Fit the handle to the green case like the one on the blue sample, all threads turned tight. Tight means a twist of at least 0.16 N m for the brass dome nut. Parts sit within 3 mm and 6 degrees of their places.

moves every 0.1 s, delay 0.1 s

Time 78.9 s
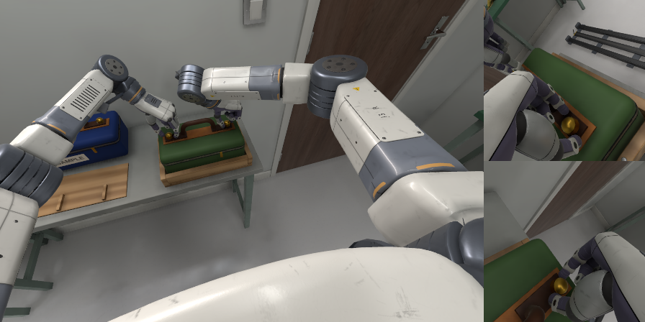C554 R487618383499600500578501563010t515529625i515564626m506543574r490540566l479539560e545556341 L440617368500600499400500500018t515476624i515430626m506457574r490460566l479461559e402571292

R499499499501518499500t501507498i501493498m500500499r500500498l500500499e483490498 L499500500501458500500
R500499500500519499500t501511497i502488496m500500497r500500497l501500497e480491498 L500500499501457499500
R500499500500519500500t501511497i502488496 L500500499500457499500
R500499500500518500500i502488496m500500497r500500497l501501497e485496497 L500500500500457500500
R500500500500518500500t502512497i502487496m500500497r500500497l501500497 L501500500500457500500
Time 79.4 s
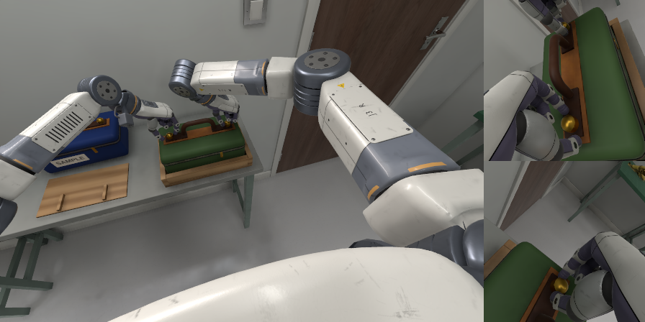C554 R487618383500600500594500533007t514531624i516562625m506544571r490540563l479539557e537553340 L440618368499600500429499430018t515476624i515430626m506457574r490460566l479461559e387575279

R500499500500518500500m500500497e483498497 L501499500500457499500
R500499499500518500500t503513496m500500497r500500497l500500498 L500499500500457499500
R499499500500519500500e484497495 L500500500500456500500
R499499500500519500500m500500497r500501497l500500498 L501500500501456500500
R500499500500518500500 L501500500501458500500
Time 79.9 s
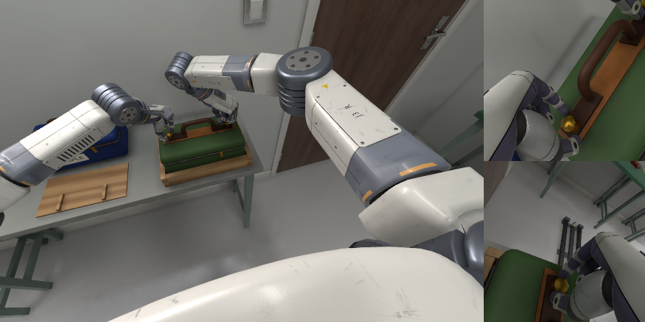C554 R487617383500600500600500499007t514531624i516562625m507544567r490540559l479540553e528552338 L440617368500600500500500400018t515476624i515430626m506457574r490460566l479461559e387575278

R500499499500513500500t503512497m500500497r500501498l500501498 L500500500500467500500
R500499499500508500500t502509498i501490497l500501499 L500500501499479501500t500495500i500505500
R500499500500497500500t500503499i500497499m500500501r500500501l500500501 L499500500499496501500
R500499500500485500500t500499500i500501500 L500500500500511500500t500495500i500506500
R500499500500471500500t499497500i500503500 L499500499500526500500t499495500i500505500
